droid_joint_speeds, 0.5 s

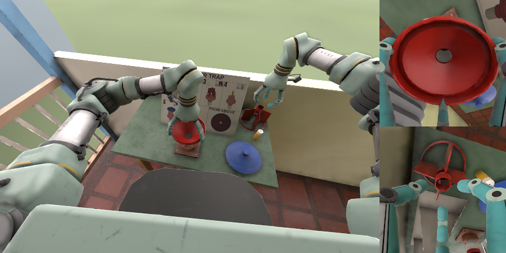R joints 95 36 -100 61 -115 104 14, 622 -324 963, 0 0 -100, -92 39 0, 51, tips 0 -34 147, 29 17 146, -29 16 146. L joints 78 19 -77 108 -142 129 31, 430 40 946, -4 0 -100, 98 -17 -4, 142, tips 0 80 146, 67 -38 146, -70 -39 146. Torso joints 370. Base. Camera 101 5 1397, 61 5 -79, 8 -100 0

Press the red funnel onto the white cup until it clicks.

[-0.01, -0.02, 0.00, -0.04, 0.00, 0.00, -0.02, 0.64, 0.000, 0.000, 0.000, 0.000, 0.000, 0.000, 0.000, 0.000, 0.000, -0.03, 0.00, -0.02, -0.03, -0.01, -0.04, -0.01, 0.10, 0.006, 0.013, 0.000, -0.046, 0.025, -0.007, 0.006, -0.024, 0.004, -0.001, 0.000, 0.000, 0.000]
